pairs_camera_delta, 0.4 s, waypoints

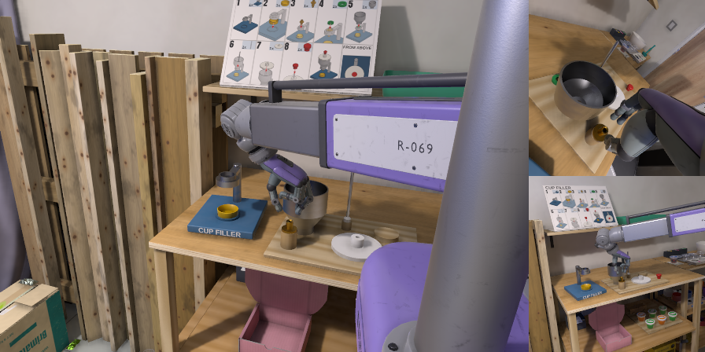R 56 71 905, -3 93 36, 100 6 -6, 28, tips 15 26 122, 23 68 123, 6 69 123, -9 31 79, -19 32 71. Camera 1300, 3 -93 -36

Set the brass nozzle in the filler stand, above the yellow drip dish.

position x=+2 y=+25 z=+12 grip=-4 thumb thumb_x=+0 thumb_y=+3 thumb_z=+0 index index_x=+0 index_y=-3 index_z=+0 middle middle_x=+0 middle_y=-1 middle_z=+0 ring ring_x=+0 ring_y=+0 ring_z=-1 little little_x=+1 little_y=+1 little_z=+0
